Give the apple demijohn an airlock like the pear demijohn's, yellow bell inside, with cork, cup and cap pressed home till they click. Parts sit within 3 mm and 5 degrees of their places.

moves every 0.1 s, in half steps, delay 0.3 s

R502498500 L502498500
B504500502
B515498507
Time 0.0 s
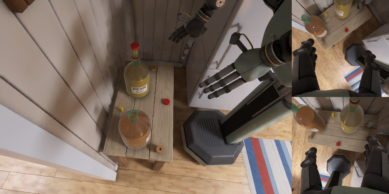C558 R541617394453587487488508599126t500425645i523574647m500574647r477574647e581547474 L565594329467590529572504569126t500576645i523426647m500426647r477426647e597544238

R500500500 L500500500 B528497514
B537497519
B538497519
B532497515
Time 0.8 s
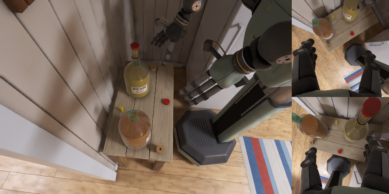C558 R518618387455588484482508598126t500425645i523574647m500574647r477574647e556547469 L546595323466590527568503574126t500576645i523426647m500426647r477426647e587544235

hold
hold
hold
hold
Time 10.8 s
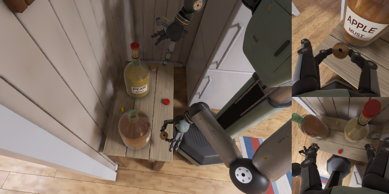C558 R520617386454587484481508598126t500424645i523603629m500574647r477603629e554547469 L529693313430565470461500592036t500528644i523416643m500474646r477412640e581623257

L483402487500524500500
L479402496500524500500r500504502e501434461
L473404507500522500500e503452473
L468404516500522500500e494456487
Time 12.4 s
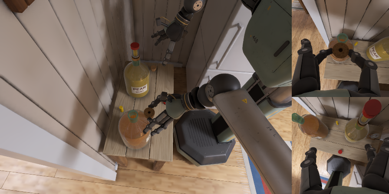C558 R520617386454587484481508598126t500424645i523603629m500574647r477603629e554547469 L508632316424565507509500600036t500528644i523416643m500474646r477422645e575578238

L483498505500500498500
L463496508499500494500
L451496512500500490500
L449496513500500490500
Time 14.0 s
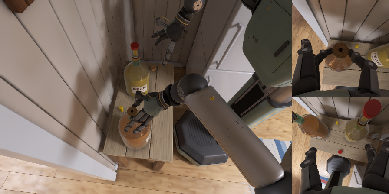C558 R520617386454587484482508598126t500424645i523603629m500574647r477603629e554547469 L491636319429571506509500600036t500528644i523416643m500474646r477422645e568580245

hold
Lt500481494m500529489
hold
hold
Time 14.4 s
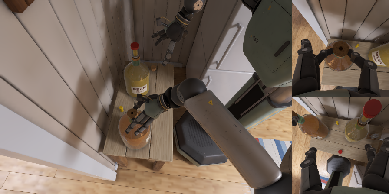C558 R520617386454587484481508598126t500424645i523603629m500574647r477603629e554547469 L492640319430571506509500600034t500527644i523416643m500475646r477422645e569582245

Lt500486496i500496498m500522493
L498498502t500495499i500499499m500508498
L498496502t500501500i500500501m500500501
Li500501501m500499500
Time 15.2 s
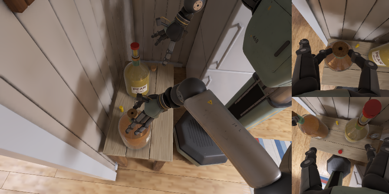C558 R520617386454587484482508598126t500424645i523603629m500574647r477603629e554547469 L492639320430571506509500600038t500528644i523415642m500473647r477422645e569582245

L502474500t500510500i500487491m500492500r500483490
L503474495t500506500i500489493m500495500r500484489
L501482482t500502500i500485489m500498500r500488491
L499490470i500490492r500491493
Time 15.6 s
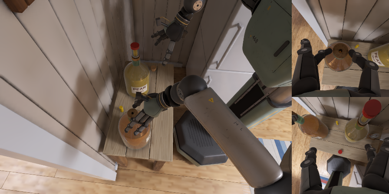C558 R520617386454587484482508598126t500424645i523603629m500574647r477603629e554547469 L491637319430571506509500600046t500533644i523415642m500469646r477416643e569581245

L501500471i500492493r500494495
L503506479r500496496
L502512489r500498498
L502514498
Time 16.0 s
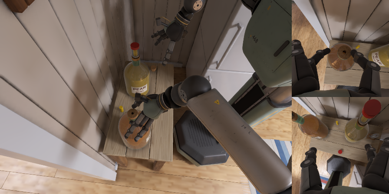C558 R520617386454587484482508598126t500424645i523603629m500574647r477603629e554547469 L491634315430571506509500600054t500537645i523401632m500465646r477400632e571579243

L502518500i500499499
L504524499
L504530497t500500501
L504536497
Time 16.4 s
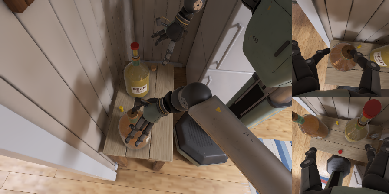C558 R520617386454587484482508598126t500424645i523603629m500574647r477603629e554547469 L491636313430571506509500600053t500536644i523398630m500465646r477397629e573580241

hold
hold
Rt500502500m500499500 L502524498t500504502m500498501
Rt500505500m500495500 L502512498t500505502m500498500
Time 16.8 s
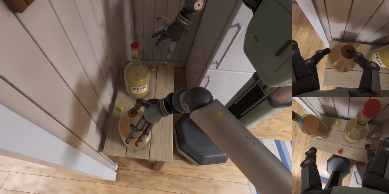C558 R521617386454587484481508598126t500424645i523603629m500574647r477603629e554547469 L491636313428569508508497600052t500535644i523398629m500465646r477397629e575582239

Rt500508500m500492500 L502498498t500506502
R498500502t500510500m500490500 L502484500
R491516516500504502500t500511500m500489500e505498507 L504462497t500505501
R479536532501508504500t500509500m500489500e512490512 L508440490496500503500t500502500m500498500
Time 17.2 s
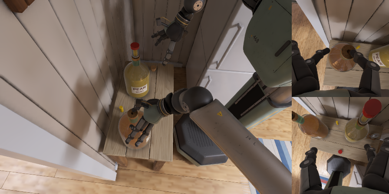C558 R520617386454587484482508598125t500428645i523603629m500571647r477603629e554547469 L491636313429570508509497600055t500536645i523398629m500464647r477397629e575581239

R474554549501512508500t500507499m500489499e517490517 L515428471497500505500t500500499
R474564561504514510500t500506499m500489499e512518522 L522426450499498506500
R481568568504518510500t500506500m500489500e509540527 L525426433501498508500
R487574577504522511500t500507500m500489500 L527426424502500510500
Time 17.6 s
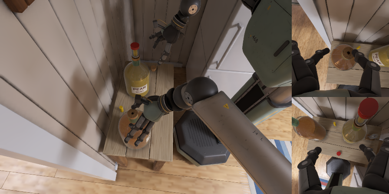C558 R516623391452587487486507599101t500439646i523603629m500558647r477603629e555546470 L491627311429570506509500600060t500541646i523398629m500463646r477397629e574577240

R500568581504522513500t500508500m500489500 L529432422502500510500
R514566583505524515500t500509500m500495500 L531436420502500510500
R523564583505524515500t500509500m500495500 L532442415499500508500
R523564583506524513500t500509500 L534448413499500508500
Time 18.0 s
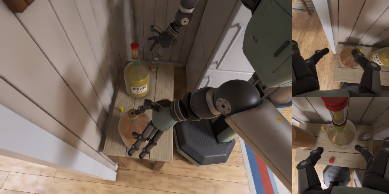C558 R512636404445583495497504600085t500444645i523603629m500546647r477603629e558552477 L496613298425566506508500600060t500540645i523398629m500462646r477397629e586571230

R516566582506524513500t500509500 L530452418501500508500
R507570576504524513500t500501500i500499501m500493500r500499501 L526458427501500508500
R490578571504522513500t500514498i500497503m500474494r500497503 L520464438
R472578562504520513500t500501500i500499500m500500501r500499500 L516472455501500504500
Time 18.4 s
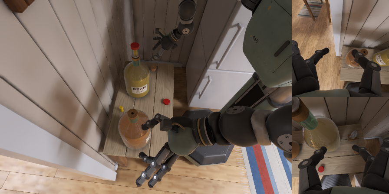C558 R515651423437577509515501599069t500453645i523603629m500540646r477603629e563563484 L502601280421561506508500600060t500540645i523398629m500462646r477397629e607569220

R458576550504518511500t500503499m500502500 L510484476
R449566535504516510500t500498500i500501499m500514502r500501499e490538490
R452550518501510506500e491534485
R461540511501506504500i500502498r500502498
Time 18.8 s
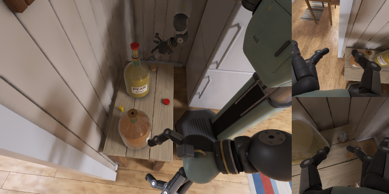C558 R511669440432570524533499594048t500462645i523601631m500527645r477601631e568574489 L507592265418557507508500600060t500540645i523398629m500462646r477397629e622568217

R476520502i500504496r500504496
R494504499
R502496500498500500500i500504496r500504496
hold
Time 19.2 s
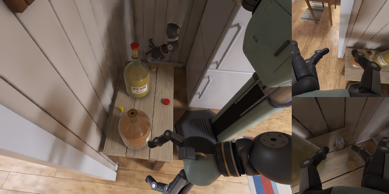C558 R502680445432566531540499592059t500460645i523599632m500537646r477599632e565580486 L506593265418557507508500600060t500540645i523398629m500462646r477397629e623568217

hold
hold
hold
L502498500
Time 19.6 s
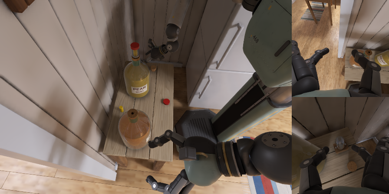C558 R502680445432566530540500591060t500460645i523599632m500538646r477599632e565580486 L507592265418557507508500600060t500540645i523398629m500462646r477397629e623568217

hold
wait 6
R493514505
R481530509t500507499i500503497m500490499r500503497e492512489
R473540511t500501500i500504496m500499500r500504496e497526492
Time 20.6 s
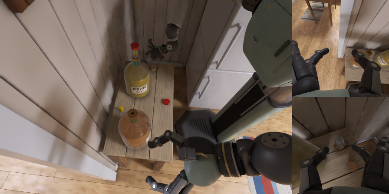C558 R502680445432567530540500592060t500460645i523599633m500538646r477599633e565580486 L507592265418557507508500600060t500540645i523398629m500462646r477397629e623568217

R474546513t500504500m500496500e496530489
R476540512t500510499i500503497m500485498r500503497e494524489
R477532510t500521496i500499500m500470491r500499500e496524489
R481524509t500501501i500505496m500500501r500505496e496520490
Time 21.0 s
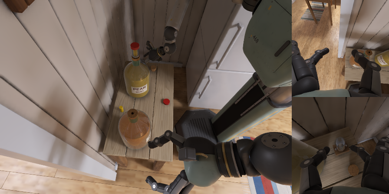C558 R498686446432567530540500591052t500463644i523598633m500533646r477598633e564583484 L507593265418557507508500600060t500540645i523398629m500462646r477397629e623568217

R487518506t500499501m500506502
R493510505t500495502i500504497m500514504r500504497
Ri500504496r500504496
Rm500503500
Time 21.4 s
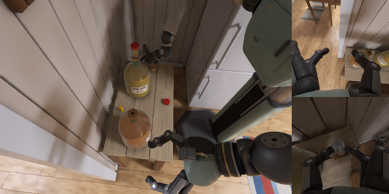C558 R493693448432566530540500591027t500473643i523596635m500518643r477596635e563588482 L507592265418557507508500600060t500540645i523398629m500462646r477397629e623568217

Ri500503497r500503497
Ri500503498m500499500r500503498
hold
Rt500501500i500503497r500503497
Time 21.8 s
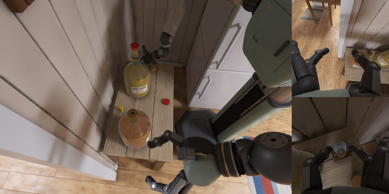C558 R491695449432567530540500592045t500469645i523599632m500531647r477599632e562589482 L506593265418557507508500600060t500540645i523398629m500462646r477397629e623568217

R502500502t500505499i500501499m500494499r500501499
Rt500502500i500501499m500499500r500501499
Rt500505500m500496500
Rt500505500m500496500
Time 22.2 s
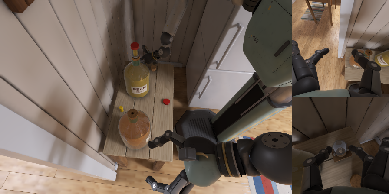C558 R492695449432566530540500592044t500468645i523601630m500530646r477601630e562588482 L507592265418557507508500600060t500540645i523398629m500462646r477397629e623568217

Rm500496500
Rt500505500m500496500
Rt500504499m500495499
Rt500509497i500495504m500485496r500495504
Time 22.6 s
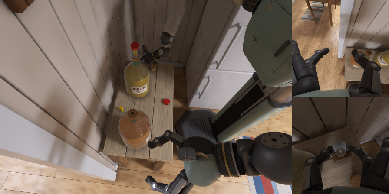C558 R492695449432566530540500592036t500473645i523602629m500527646r477602629e563588482 L507592265418557507508500600060t500540645i523398629m500462646r477397629e623568217

Rt500515495i500494505m500476492r500494505
Rt500515495i500494505m500476491r500494505
Rt500516495i500494505m500475491r500494505
Ri500494505r500494505
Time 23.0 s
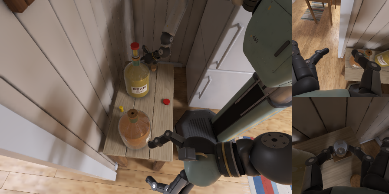C558 R492695449432566530540500592032t500475645i523600631m500525646r477600631e563588482 L507592265418557507508500600060t500540645i523398629m500462646r477397629e623568217

Ri500493505r500493505
Ri500493504r500493504
R502484500
R502458500i500494504r500494504
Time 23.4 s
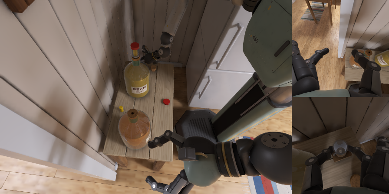C558 R492695449432567530540500592031t500475645i523595636m500524646r477595636e563588482 L507592265418557507508500600060t500540645i523398629m500462646r477397629e623568217

R500430500i500493504r500493504
R496410499
R487400494i500497502r500497502
R476400490i500497501r500497501
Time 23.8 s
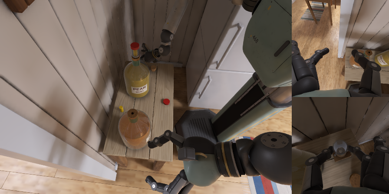C558 R492689449432567530540500592031t500475645i523587641m500524646r477587641e564587483 L506593265418557507508500600060t500540645i523398629m500462646r477397629e623568217

R462398482500498500500
R457400477500494500500i500499500r500499500
R457404473502490500500i500498501r500498501
R456404467502486500500
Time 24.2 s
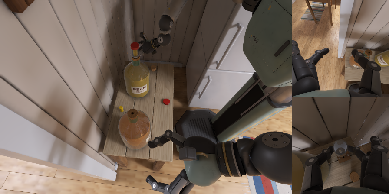C558 R489671447431566530540500592031t500475645i523582644m500524646r477582644e568581488 L507592265418557507508500600060t500540645i523398629m500462646r477397629e623568217

R459410460500482500500
R460410456500480500500e485462486
R465412451500480500500e481460483
R468410443500478502500
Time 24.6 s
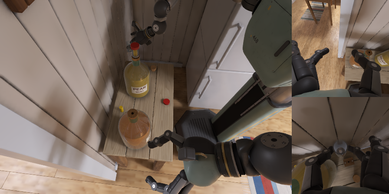C558 R478647440429567524531500595031t500475645i523579645m500524646r477579645e565574486 L507593265418557507508500600060t500540645i523398629m500462646r477397629e623568217

R477416435500476500500
R486422429500476500500
R497428423498476500500
R510434419498474500500
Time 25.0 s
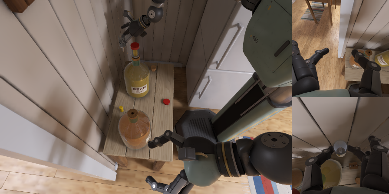C558 R470628428426566512515500599031t500475645i523578645m500524646r477578645e562566483 L507593265418557507508500600060t500540645i523398629m500462646r477397629e623568217

R521442413500474500500
R531452411500474500500
R539460410500474500500e486476478
R546470413500474500500e486476476
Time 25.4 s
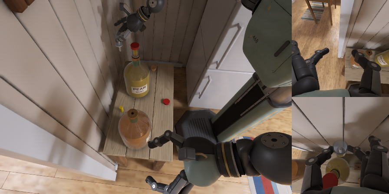C558 R470613410425566497496500600031t500475645i523578645m500524646r477578645e558560479 L507593265418557507508500600060t500540645i523398629m500462646r477397629e623568217

R551474410500472500500
R555478409498472500500
R556484411498474500500
R558490411500476500500
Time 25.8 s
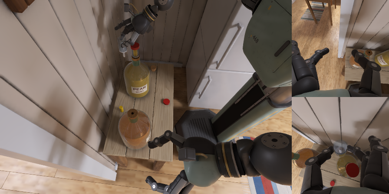C558 R478605390427566483477500597031t500475645i523578645m500524646r477578645e555555473 L507593265418557507508500600060t500540645i523398629m500462646r477397629e623568217

R558494413500476500500
R560500411500476500500
R558506413500478500500e475492450
R558512413498478500500e476492445
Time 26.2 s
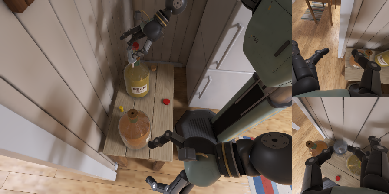C558 R489603372431566471461500592031t500475645i523578645m500524646r477578645e550552466 L507593265418557507508500600060t500540645i523398629m500462646r477397629e623568217

R552520416498480498500e474506444
R545528421500484498500e473514440
R530532436500488500500e477522447
R514536453498490500500e484524464
